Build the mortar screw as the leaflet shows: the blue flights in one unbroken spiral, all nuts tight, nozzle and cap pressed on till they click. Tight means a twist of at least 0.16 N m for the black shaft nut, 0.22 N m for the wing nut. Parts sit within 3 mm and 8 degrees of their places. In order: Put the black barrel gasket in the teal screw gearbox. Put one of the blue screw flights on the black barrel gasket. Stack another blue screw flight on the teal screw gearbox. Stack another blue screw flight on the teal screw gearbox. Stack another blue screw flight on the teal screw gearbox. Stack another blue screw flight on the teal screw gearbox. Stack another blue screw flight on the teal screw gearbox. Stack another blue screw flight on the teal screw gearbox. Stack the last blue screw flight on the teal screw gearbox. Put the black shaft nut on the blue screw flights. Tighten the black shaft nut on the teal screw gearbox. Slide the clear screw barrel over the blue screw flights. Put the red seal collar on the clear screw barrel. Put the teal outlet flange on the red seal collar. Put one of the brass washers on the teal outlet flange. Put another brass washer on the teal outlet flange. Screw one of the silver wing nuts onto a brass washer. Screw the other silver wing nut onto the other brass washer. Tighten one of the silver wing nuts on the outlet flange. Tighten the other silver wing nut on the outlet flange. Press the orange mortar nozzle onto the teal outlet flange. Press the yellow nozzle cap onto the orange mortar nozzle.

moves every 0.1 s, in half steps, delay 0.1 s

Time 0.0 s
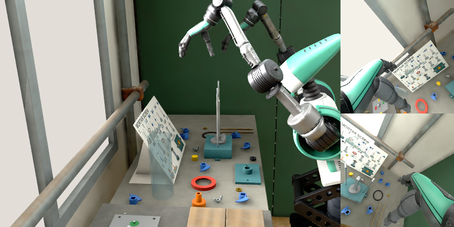C518 R577579720500600501403499523096t515488623i521606624m504606625r487607622l472604602e645596744 L525568638501600500597499477096t515512623i521394624m504394625r487393622l472396602e582580585

hold
Lm500502500
Li498500500m500519499r500511501l500502501
Li496500500m500544485r500542494l502524507
Li495500500m502556462r502564467l506554496
Lm502542456r503552448l507562468
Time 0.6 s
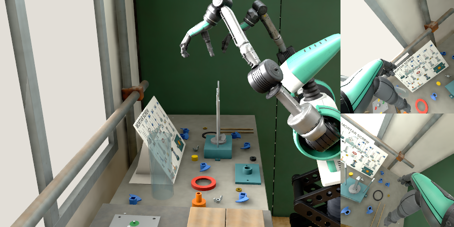C518 R577579720500600501403499523096t515488623i521606624m504606625r487607622l472604602e645596744 L524568638501600500597499477086t515512623i518395624m504427618r487421620l473410608e582580585

Li498500500m502519468r502525456l504539454
Ll502512463
Lm500501494r500500495l500499483
Lm500500495r500499495l501499494
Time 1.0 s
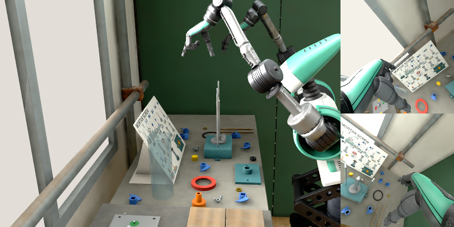C518 R577579720500600501403499523096t515488623i521606624m504606625r487607622l472604602e645596744 L525568638501600500597500477071t515512623i516395624m506457579r490461571l478461563e582580585

Rm500498500 Ll500500498
Ri498500500m500481499r500489501l500498501
Ri496500500m500456485r500458494l502476507
Ri495500500m502444462r502436467l506446496
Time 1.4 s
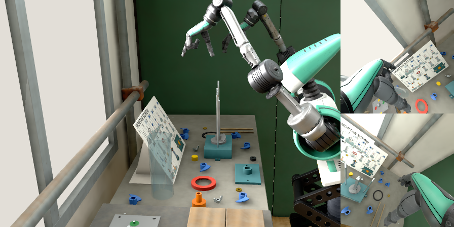C518 R577579720500600501403499523093t515488623i519606624m504585623r487591622l472598605e645596744 L524568638501600500597500477072t515512623i516395624m506457574r490460567l478461560e582580585

Rm502458456r503448447l507438468
Ri498500500m502481468r502475456l504461454
Rl502488462
Rm500499494l500500484
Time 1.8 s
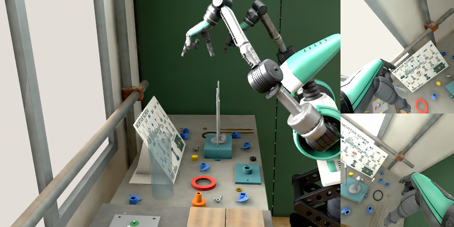C518 R577579720500600501403499523072t515488623i516605624m506543579r490539571l478538565e645596744 L525568638501600500597500477072t515512623i516395624m506457574r490460567l478461560e582580585

Rm500500495r500501495l501500495
L503510493t500494501i500505501
L504530483t500489501i500511501
Rl500501499 L505558468t500489501i500511501
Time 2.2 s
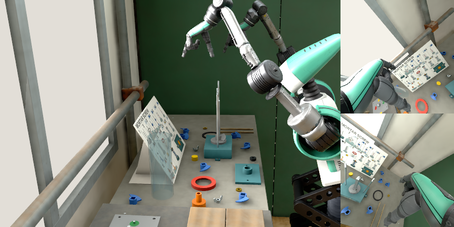C518 R577579720500600501403499523072t515488623i516605624m506543574r490540567l479538560e645596744 L525569637500600500597500477067t515509624i516398625m506457574r490460567l478461560e581581584

L506582455t500487500i500512500
L510602444t500487500i500513500e470558380
R502498500 L513614440t500487500i500513500e484564376
L514622437t500492500i500508500e494568384
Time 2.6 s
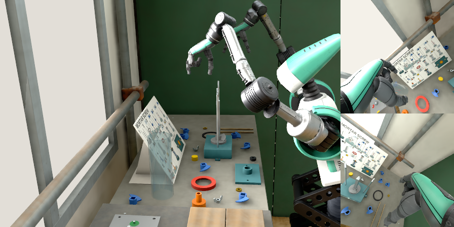C518 R576579720500600501403500523072t515488623i516605624m506543574r490540566l479539560e645596744 L526587628500600500597500478042t515493624i516415625m506457574r490460566l478461560e573591564

L514622435t500489500i500510500m500500499r500500498l501500499
L512622436t500499500i500502500m500500501r500500499
L512620438t500497500i500503500
L513612442t500496499i500506499m501500500
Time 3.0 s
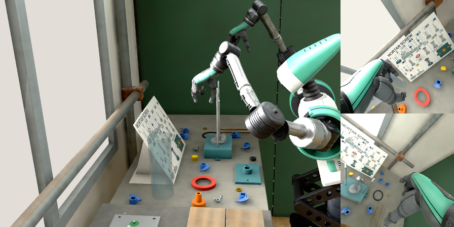C518 R577579720500600501403499523072t515488623i516605624m506543574r490540566l479539560e645596744 L529613615500600500597500477030t515484624i516423625m506457574r490460565l479461559e573605541

L513600448500500500500t501483497i501518497m500500497r500500498l500499498
L509580459t500498500i500502500m500500499r500500501l500500501
L507558470t499504501i499494501m500500501r500500501l500500501
L504534483
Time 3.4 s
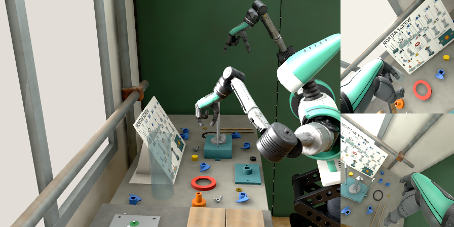C518 R577579720500600501403499523072t515488623i516605624m506543574r490540566l479539560e645596744 L531632605500600500597500477017t516476623i516432624m506457573r490460565l479461559e579618526

R500500500 L503514493
Lt500501500i500498500
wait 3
R502496500 L500498500
R504488499e492496500 L502488500e500494502
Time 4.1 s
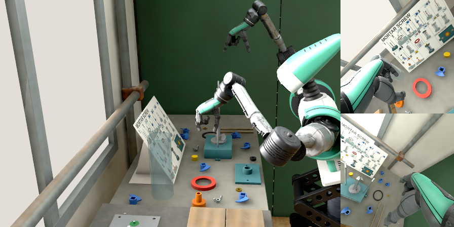C518 R577579720500600501403499523072t515488623i516605624m506543574r490540566l479539560e645596744 L531635603500600500597500477027t515482624i515424625m506457574r490460566l479461560e581620523

R508472498500500502500e488486501 L504472499e501484504
R508458498e490472500 L504454499500500502500e505472505
R508448498e493458497 L503446497e506462507
R506440499e494450493 L503440497e506456507
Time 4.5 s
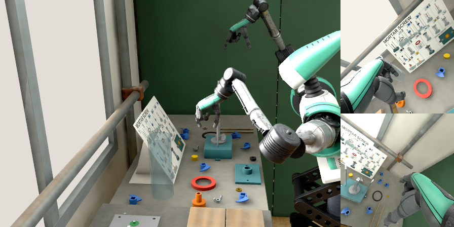C518 R577573719499600501403499523072t515488623i516605624m506543574r490540566l479539560e643593744 L532630603500600500597500477027t515482624i515424625m506457574r490460566l479461560e581617524

R502440500e496450491 L502442500e506454509
R498450500e499454494 L500450500e508456506
R498456500e503456495 L498454500e509456504
R498456500e505456497 L498456500e509456504
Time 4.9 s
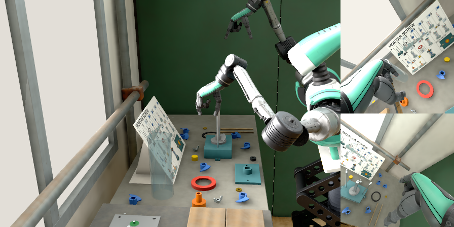C518 R578560719499600501403499523072t515488623i516605624m506543574r490540566l479539560e643580742 L532616603500600500597500477027t515482624i515424625m506457574r490460566l479461560e583605526

R500454500e505456495 L500456500e509456504
R498460500e505460497 L500460500e511458502
R498462500e503462497 L500462500e509460504
R496460501e503458495 L498460500e507458504
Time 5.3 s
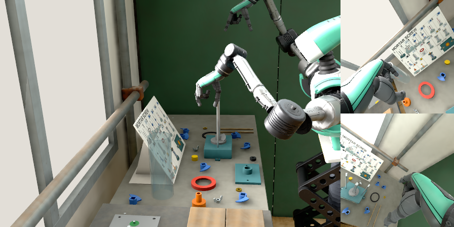C518 R578551719499600501403499523072t515488623i516605624m506543574r490540566l479539560e643571741 L532608603500600500597500477027t515482624i515424625m506457574r490460566l479461560e585597527

R496460501e501460496 L498460500e507460504
R496466501e501464498 L498466500e507462504
R496474501e504470501 L498474500e509466502
Re502484501 L498490500500500498500e505484503
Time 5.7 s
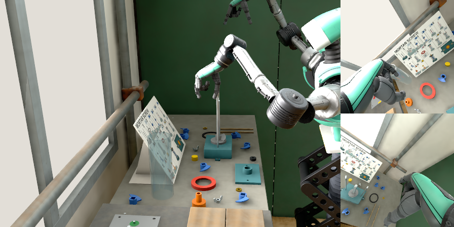C518 R577544719499600501403499523072t515488623i516605624m506543574r490540566l479539560e644563741 L532600603500600500597500477027t515482624i515424625m506457574r490460566l479461560e587589528

R496498501500500498500
hold
R498498500 L498498500
hold
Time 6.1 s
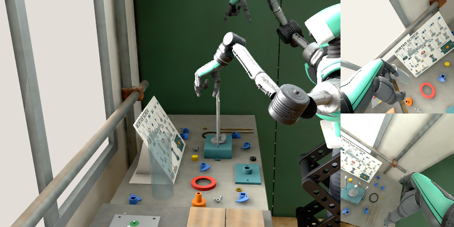C518 R576543720500600500403500523072t515488623i516605624m506543574r490540566l479539560e644563741 L531600603501600500597499477027t515482624i515424625m506457574r490460566l479461560e587589528

hold
hold
R499498496499502502500
R494500491495504503500
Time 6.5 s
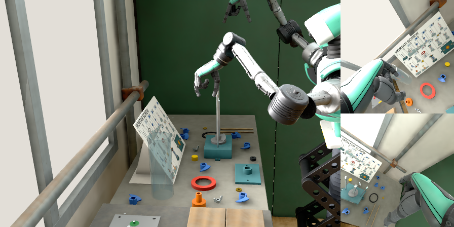C518 R577543720500600501403500523072t515488623i516605624m506543574r490540566l479539560e644563741 L531600603501600500597499477027t515482624i515424625m506457574r490460566l479461560e587589528

R489500488489504505500
R486500483483506508500
R484502477478508509500e508506506
R483502471474510510500e512504507
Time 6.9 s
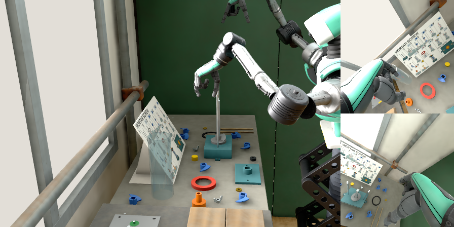C518 R574543717496600494404498526072t515488623i516605624m506543574r490540566l479539560e643564741 L531600603501600500597499477027t515482624i515424625m506457574r490460566l479461560e587589528

R480500466467512510500e512506507
R476500460461512509500e512506507
R476500456455514508500e510508508
R477496452448516508500e512510509
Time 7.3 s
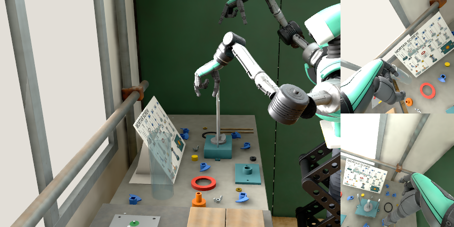C518 R569544708487594469406498535072t515488623i516605624m506543574r490540566l479539560e646565743 L531600603501600500597499477027t515482624i515424625m506457574r490460566l479461560e587588528

R478494450440518506500e515512511
R480490447433520503500e519512512
R482486447427522496500e519514512
R484482448420522492500e519514512
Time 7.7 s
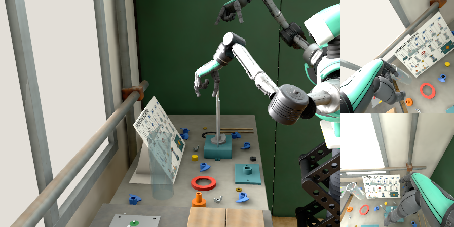C518 R564542696477572435412513545072t515488623i516605624m506543574r490540566l479539560e649567745 L531600603501600500597499477027t515482624i515424625m506457574r490460566l479461560e587588528

R485478452413522487500e519514512
R486476458407522480500e519516512
R488472466402520475500e521516512
R488470476398520468500e523514511
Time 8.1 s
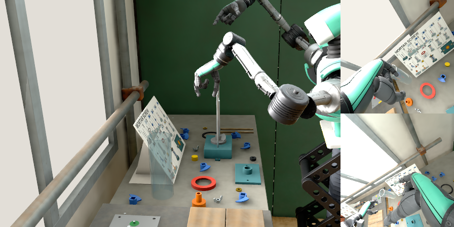C518 R560537687470532410420543542072t515488623i516605624m506543574r490540566l479539560e652570746 L531600603501600500597499477027t515482624i515424625m506457574r490460566l479461560e587588528

R487470487392520461500e523516511
R485470499389518454500e523518511
R484476512385516449500e525518511
R481482525383514445500e525520511
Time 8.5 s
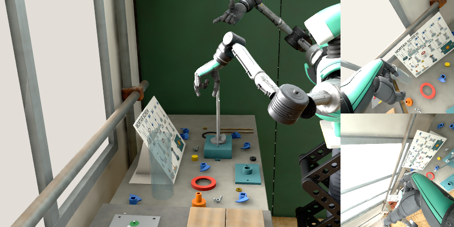C518 R557528683457472414440580503072t515488623i516605624m506543574r490540566l479539560e657573749 L531600603501600500597499477027t515482624i515424625m506457574r490460566l479461560e587588528

R480490537382512443500e523520509
R476500547380508442500e525520509
R464510547375502441500e512518506
R445524548371500440500e499512502
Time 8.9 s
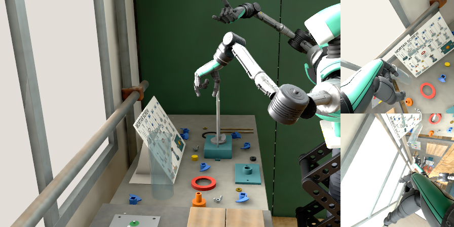C518 R551525693429437468473566430072t515488623i516605624m506543574r490540566l479539560e662577751 L531600603501600500597499477027t515482624i515424625m506457574r490460566l479461560e587589528

R430546553371502438500e487506499
R424568563374508437500
R427592568378514436500
R436614568382518435500
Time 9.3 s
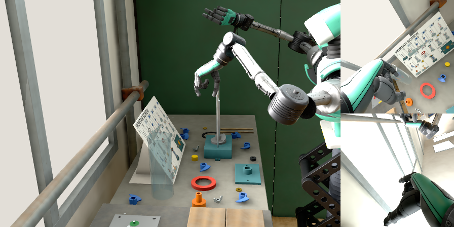C518 R538534705408462513485501401072t515488623i516605624m506543574r490540566l479539560e660578750 L531600603501600500597499477027t515482624i515424625m506457574r490460566l479461560e587589528

R447634564387524436500
R462646556395528436500
R475656545404532438500
R492658537410534439500
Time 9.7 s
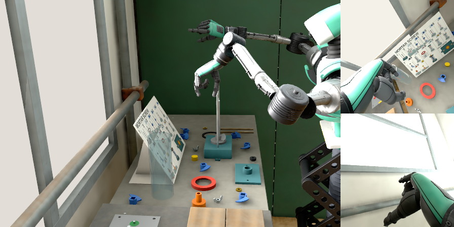C518 R526562720409526533458440432072t515488623i516605624m506543574r490540566l479539560e658579750 L531600603501600500597499477027t515482624i515424625m506457574r490460566l479461560e587589528

R506656527419536441500e491504498
R522656526431540442500e496500499
R540664532446544443500e498500499
R556664538456546442500e504504501
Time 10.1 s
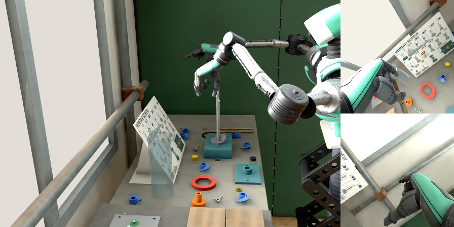C518 R528596727439576521421440486072t515488623i516606624m506543574r490540566l479539560e656581750 L531599603501600500597499477027t515482624i515424625m506457574r490460566l479461560e587588528

R566648538465544447500e504498499
R569628531473540453500e502498500
R566604526478536460500e502498500
R560584519482530465500e500502500
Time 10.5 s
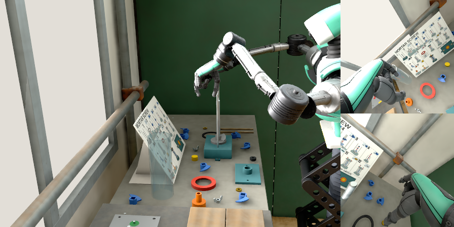C518 R543632734479598508407478530072t515488623i516606624m506543574r490540566l479539560e657581751 L531600603501600500597499477027t515482624i515424625m506457574r490460566l479461560e587588528

R552564513487524472500e500502500
R541548509491518479500
R528530506494512485500
R513514503
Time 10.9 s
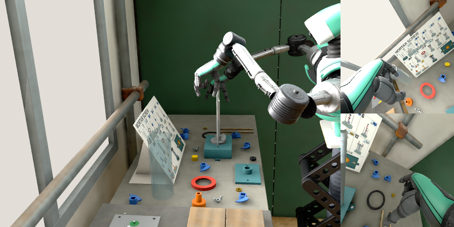C518 R554645736498600500411498546072t515488623i516606624m506543574r490540566l479539560e658582751 L531600603501600500597499477027t515482624i515424625m506457574r490460566l479461560e587588528

hold
hold
hold
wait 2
R502498500
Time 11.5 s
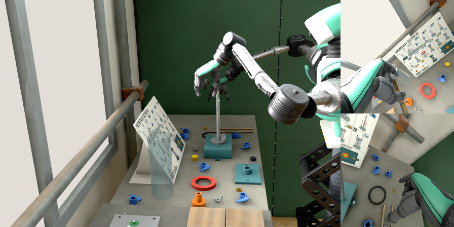C518 R555646737500600500412500547072t515488623i516606624m506543574r490540566l479539560e658582751 L531600603501600500597499477027t515482624i515424625m506457574r490460566l479461560e587588528

hold
R500498500
hold
hold
R502520500t500502501i500498501
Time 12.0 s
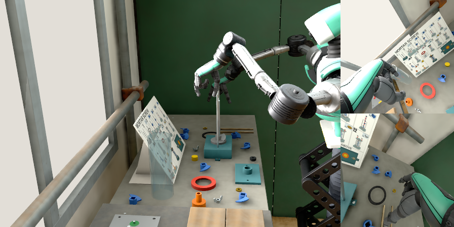C518 R555645737500600500412500547072t515488623i516606624m506543574r490540566l479539560e658582751 L531600603501600500597499477027t515482624i515424625m506457574r490460566l479461560e587588528

R502546500500502500500t500507501i500493501
R502580500t500512501i500489501
R500604500t500514501i500488501e484538500
R502622501i499487492
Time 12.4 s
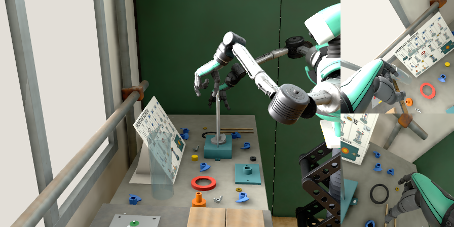C518 R555657736500600500412500547060t515495624i516596625m506543574r490540566l479539560e656584751 L531599603501600500597500477027t515482624i515424625m506457574r490460566l479461560e587588528

R502628500i500487487
R502614500t500501497i501488483
R504596499t500504493i501490489
R502570501t500510486i501490495
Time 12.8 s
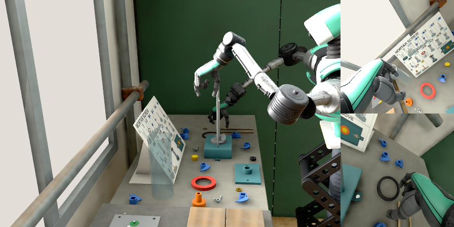C518 R555682736501600500412501547042t515504624i516579610m506543574r490540566l479539560e650593750 L531600603501600500597499477027t515482624i515424625m506457574r490460566l479461560e587589528

R500548500t500511484i501490499
R500524500t501510488i501495500
R502508500t501509494i500496500
Rt501509498i500498500
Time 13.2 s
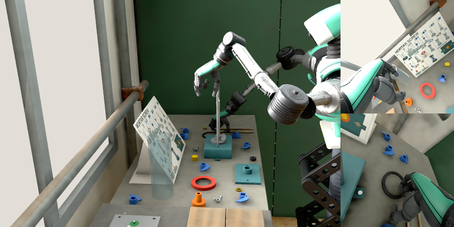C518 R555690736500600500412500547024t516517608i517569608m506543574r490540566l479539560e646597748 L531600603501600500597499477027t515482624i515424625m506457574r490460566l479461560e587589528

Rt500501499i500498499
Rt500506498i501491497m500500498r500500498l500500498
Rt500499500i500499500m500500501r501500500l501500500
R496502499t501503500m500500501r501500500
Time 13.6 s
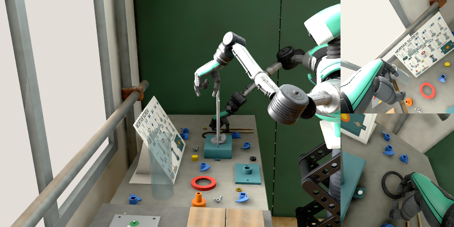C518 R555690736500600500412500547015t516524606i518563606m506543573r490540565l478539559e646597748 L531600603501600500597499477027t515482624i515424625m506457574r490460566l479461560e587589528

R493506496500500502500i500502501r500500501l500500501
R495520495t501507498i501494497m500500498r499501498l500500499e486504493
R498534499t500502500i500501500m500501500r499500500l500500501e484508491
R500534500
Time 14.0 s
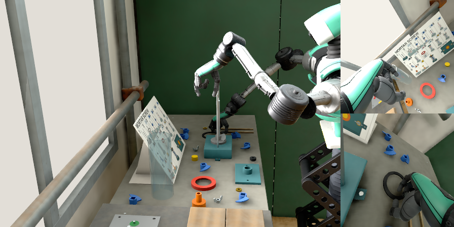C518 R554694736499600500412500547010t518529605i518562606m506543573r490540565l479539559e644598747 L531599603500600500597500477027t515482624i515424625m506457574r490460566l479461560e587588528

R500524500m500500501l500500501
R500510500
hold
hold
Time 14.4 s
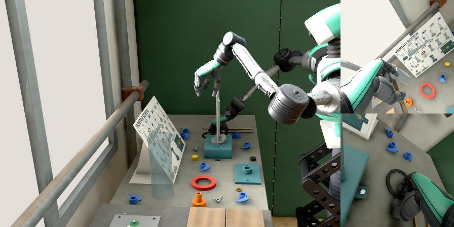C518 R554697736499600500412499547012t517527606i518566607m506543574r490540566l478539560e643600746 L531600603501600500597500477027t515482624i515424625m506457574r490460566l479461560e587588528

hold
Ri499502502
hold
R502502500
hold
Rt500504500i500497501
R500502502t500505500i500496501
hold
R502502500i500495500
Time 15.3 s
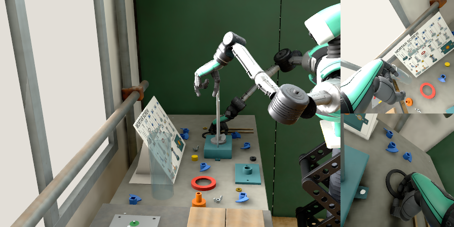C518 R554697736499600500412499547009t517530606i518564607m506543574r490540566l478539560e643600747 L531600603501600500597499477027t515482624i515424625m506457574r490460566l479461560e587588528

Rt500502500i500495500
hold
Rt500502500i500495500
Rt500503500
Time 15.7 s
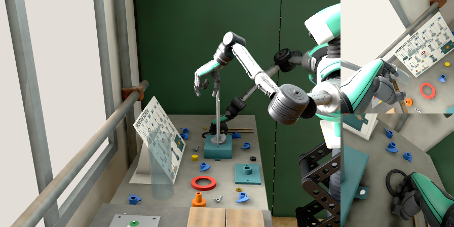C518 R554697736499600500412499547003t517533606i518559607m506543574r490540566l478539560e643600747 L531600603501600500597499477027t515482624i515424625m506457574r490460566l479461560e587588528

Ri500496500
Rt500503500i500496501
Rt500499500i500499500
R502502500t501501498i501498498m500500498r500500498l500500498
Rm500500497r500500497l501500497
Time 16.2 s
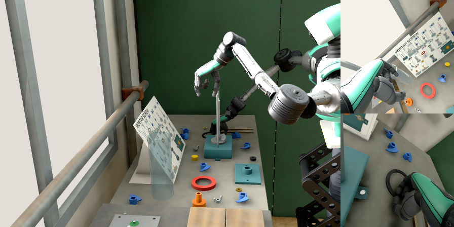C518 R554697736499600500412499547000t517535607i518556608m506543574r490540566l478539560e643600747 L531599603501600500597500477027t515482624i515424625m506457574r490460566l479461560e587588528

Rt501503499i501497499m500500497
Rm500500497r500500497l501501497
Rm500500497r500500497
Rt500503499m500500497l500500498
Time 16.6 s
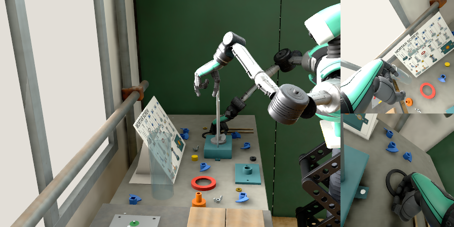C518 R554697736499600500412499547000t518535606i519556607m506543570r490540563l479539557e643600747 L531600603501600500597499477027t515482624i515424625m506457574r490460566l479461560e587588528

R502494500m500500497r500501498l500500498
R502474500
R500448502500498500500
R503420503500496502500
